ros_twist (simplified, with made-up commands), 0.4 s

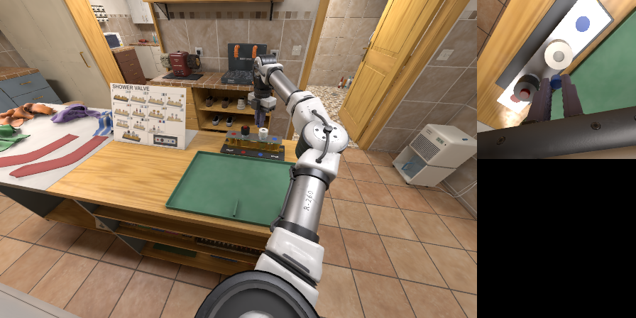R 883 90 1030, 1 0 -100, -55 -84 -1, 15. Base. Camera 251 21 1381, 72 19 -67, 25 -97 0

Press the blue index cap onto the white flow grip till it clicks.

twist: {linear: {x: 0.029, y: -0.042, z: -0.037}, angular: {x: 0.00, y: 0.00, z: 0.00}}
gripper: {position: 0.000}
cmd_vel: {linear: {x: 0.000, y: 0.000}, angular: {z: 0.000}}
